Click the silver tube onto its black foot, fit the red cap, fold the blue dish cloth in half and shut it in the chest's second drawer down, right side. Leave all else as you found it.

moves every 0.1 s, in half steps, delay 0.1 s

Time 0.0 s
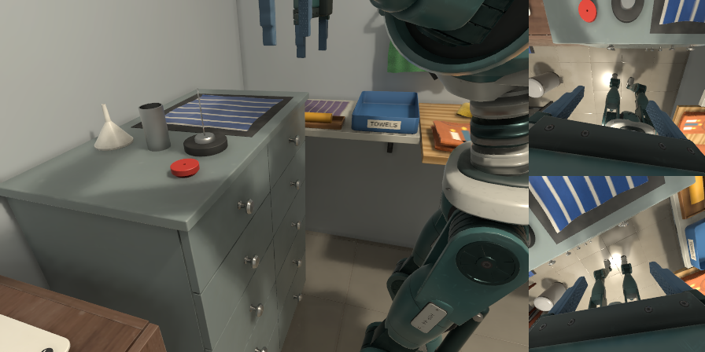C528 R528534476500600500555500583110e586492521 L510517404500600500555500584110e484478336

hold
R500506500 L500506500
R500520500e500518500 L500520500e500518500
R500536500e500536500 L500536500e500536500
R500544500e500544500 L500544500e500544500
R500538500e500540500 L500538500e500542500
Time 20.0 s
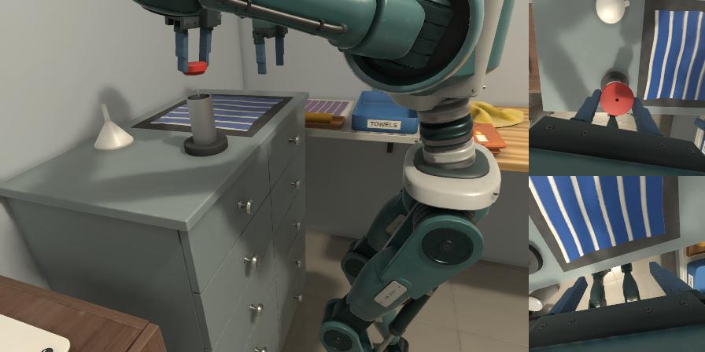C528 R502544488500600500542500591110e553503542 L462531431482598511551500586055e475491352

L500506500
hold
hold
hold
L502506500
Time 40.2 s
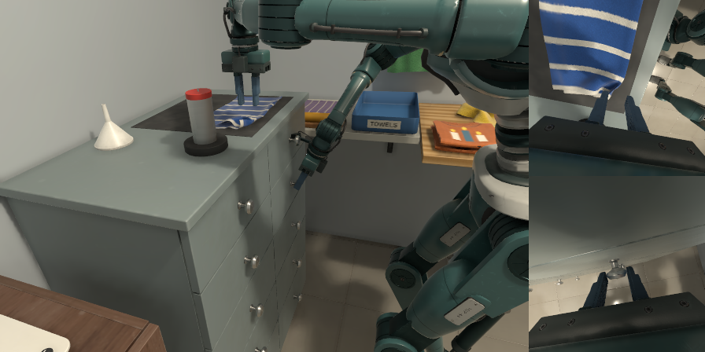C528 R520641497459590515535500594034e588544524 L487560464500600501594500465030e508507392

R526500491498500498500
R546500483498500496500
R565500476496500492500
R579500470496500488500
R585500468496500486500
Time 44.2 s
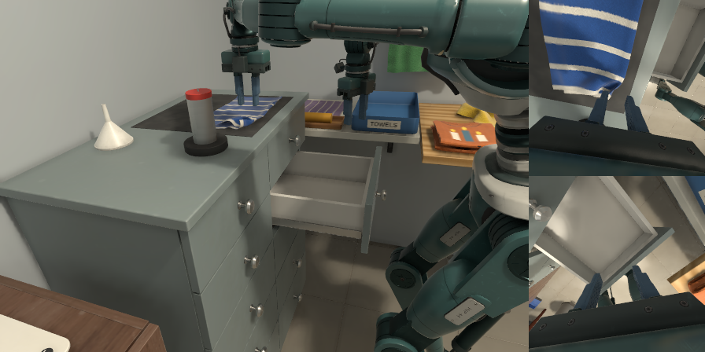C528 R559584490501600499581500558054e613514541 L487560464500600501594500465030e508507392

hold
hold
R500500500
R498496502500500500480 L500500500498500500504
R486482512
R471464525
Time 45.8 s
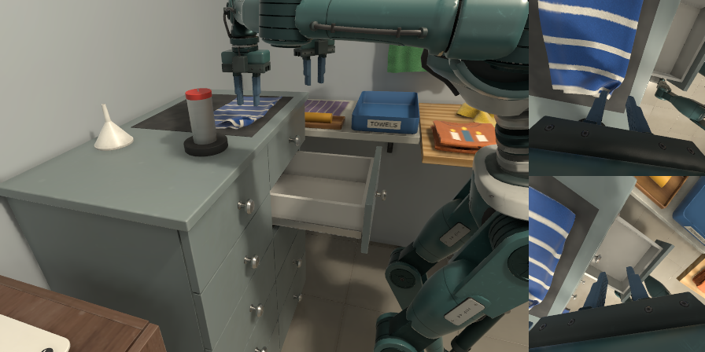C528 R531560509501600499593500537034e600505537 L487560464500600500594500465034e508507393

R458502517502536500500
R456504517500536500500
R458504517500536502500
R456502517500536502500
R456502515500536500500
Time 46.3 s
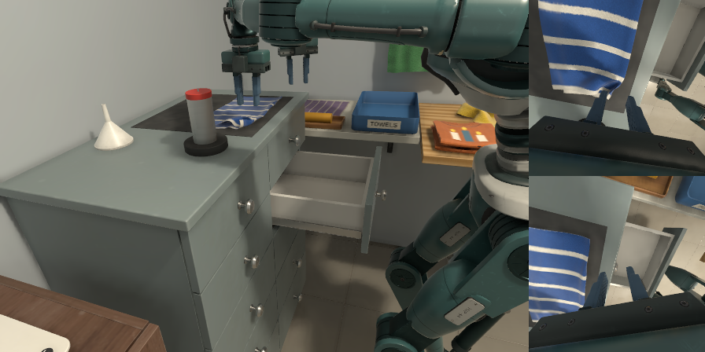C528 R520560513500600500600500504034e592505533 L487560464500600500594500465034e508507393

R456504515500536500500
R456504517502536500500
R458504517502534500500
R464502513500528500500
R474502509500520502500
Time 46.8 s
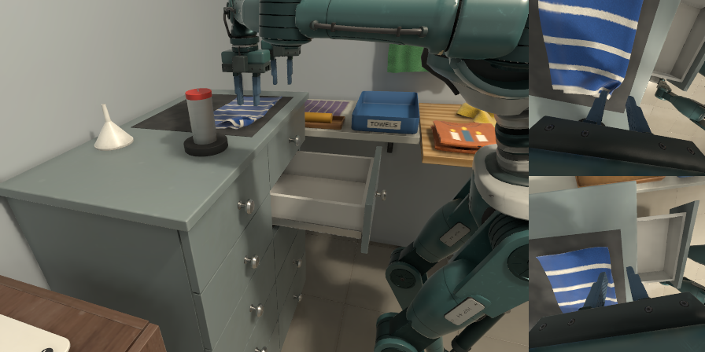C528 R509561517501600500596499472034e582506528 L487560464500600500594500465034e508507393

R486500504500510502500
hold
R500500500
hold
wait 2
R500528500 L502528500
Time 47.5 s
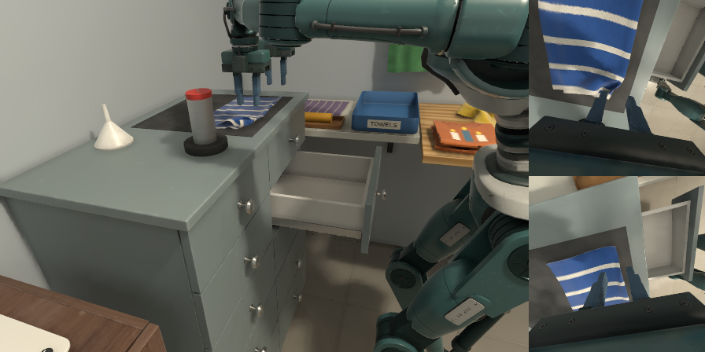C528 R506561518500600500594500465034e581506527 L487560464500600500594500465034e508507393

R500556500 L504554500
R500562500 L502560500
R500546500 L500548500
R500532500 L500534500
R500522500 L500522500e500502500
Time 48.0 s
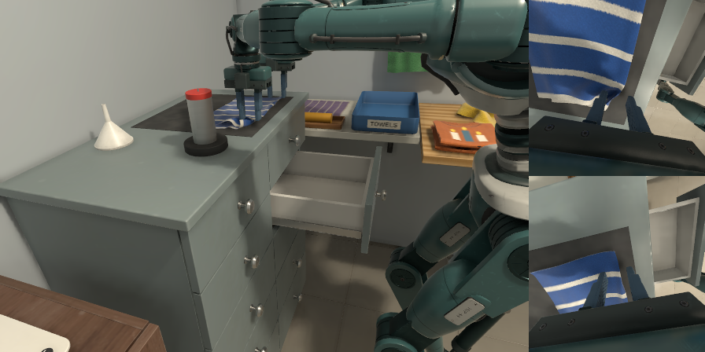C528 R506573518500600500594500465034e581512527 L488572464501600500594499465034e508514393

R500514500e496500500 L500512500e496496498
R500510500 L500508500e500500498
L500508500500500500500e500504498
Re500502500 Le500506498
hold
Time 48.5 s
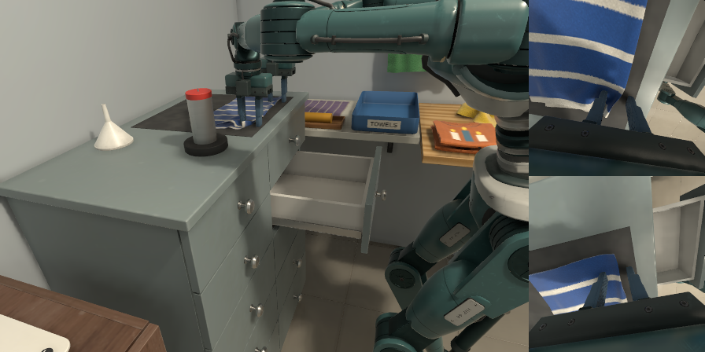C528 R506575518499600500594501465034e581512527 L488574464500600500594501465034e508513392

hold
R500510498500500498466 L500508502500500498466
L500510502
hold
hold
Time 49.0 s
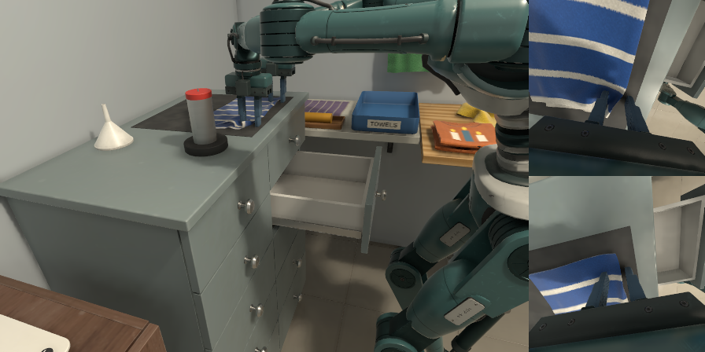C528 R505575518499600501594502465020e580511527 L487574464499600501594501465021e508513392

hold
hold
R502508500 L504512498
hold
hold
R502490500 L502494498
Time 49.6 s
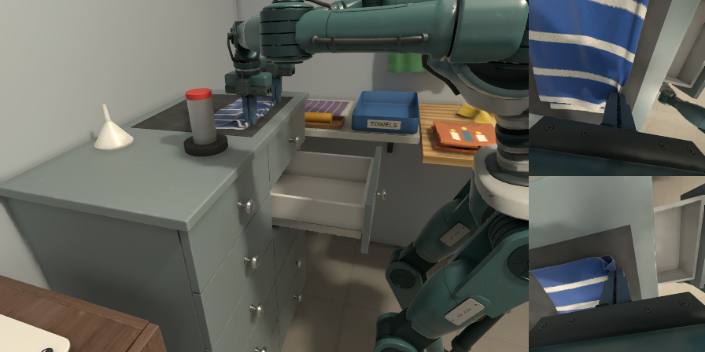C528 R506575518499600500594501465002e580511527 L487574464499600501594501465003e508513392

R504472502 L504476498
R504450504 L504454498
R506434504 L504434500
R512422510 L510422508
R518416520 L516416516e514450516
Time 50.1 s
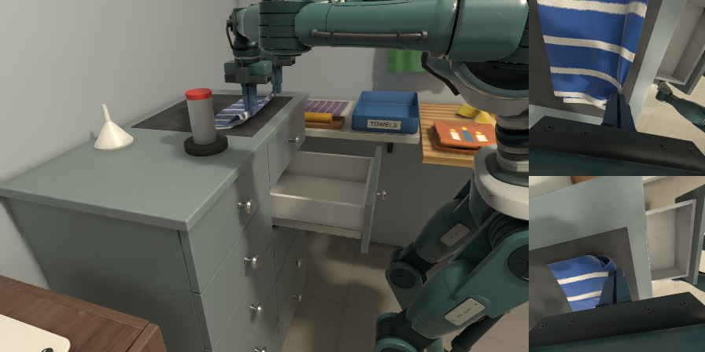C528 R507564518500600500594500465002e582505528 L488563464500600501594500465002e509507393

R525412527 L525412525
R533412529 L531412527
R543414527 L543414525
R556426519 L556426515
R574448502e563478528 L574450500
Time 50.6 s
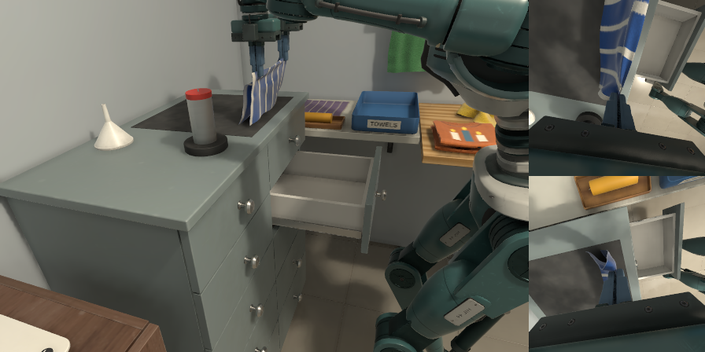C528 R515541525500600500594500465002e591497532 L497540471500600500594500465002e514495399

R588472486e579490532 L588474484
R597494472e581500530 L595494470500498500500
R597508466 L595508464
R595516464 L595516462e489496474
R593522466500500498500 L593524464e490500480
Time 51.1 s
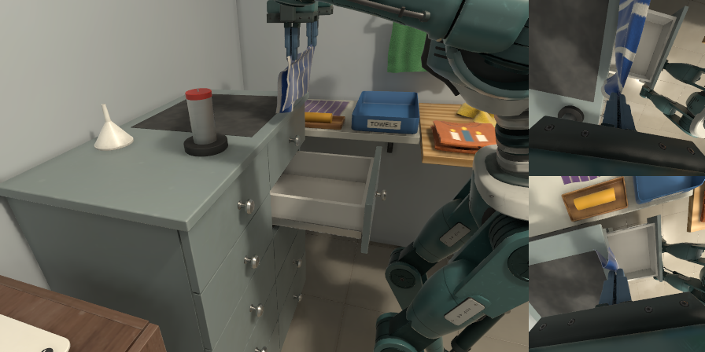C528 R539536520499600500594501465002e612497539 L520535465499600501594501465002e511492392

R589538468 L589540466e492510490
R579556470 L579556468498500496500e492518494
R565576476 L565576474
R548586481 L549588479500502498500
R534598487 L534598485
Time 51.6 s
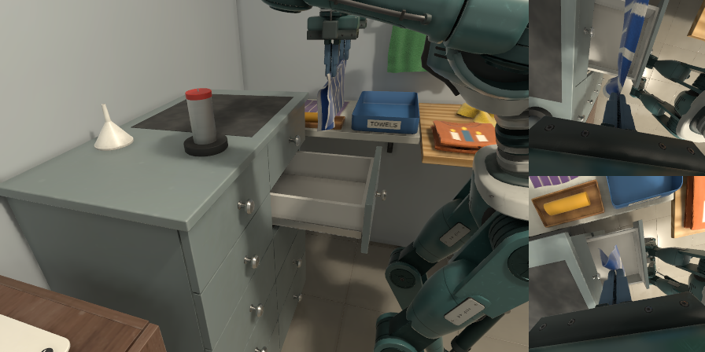C528 R559550512500600500594500465002e629505542 L541548458500600500594500465002e509497391

R522600491 L524600489
R520604492 L520604488
R518602492 L520604490e500550510
R518598492 L518600490e502546510
R516592494e500516500 L518594490
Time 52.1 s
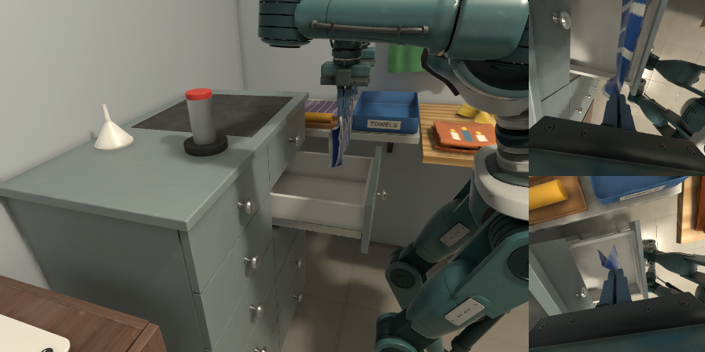C528 R565576510500600500594500465002e633512542 L547575456500600500594500465002e508510393

R514588494 L516590490
R514586494 L516586492
R516586492500502500500 L516586492
R514584494 L516586490
R512584494 L514584490
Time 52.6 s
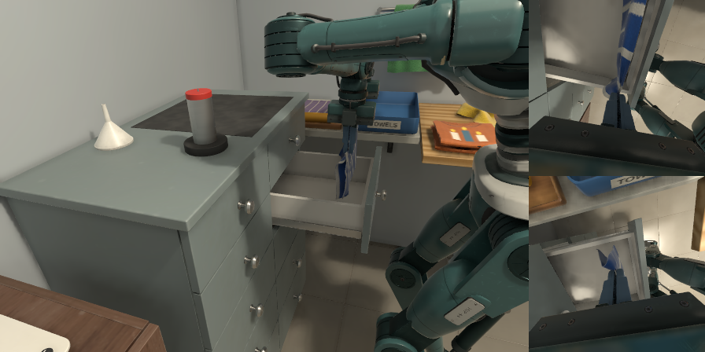C528 R569598508500600500594500465002e631518542 L551597454500600500594500465002e510523395

R510584496 L510584492500502500500
R500580500500500502500 L500580498
R488574504e466522497 L488574502502502502500e512536506
R476564509502500504500e460520497 L476564507
R466556513502500504500 L466556511502500504500
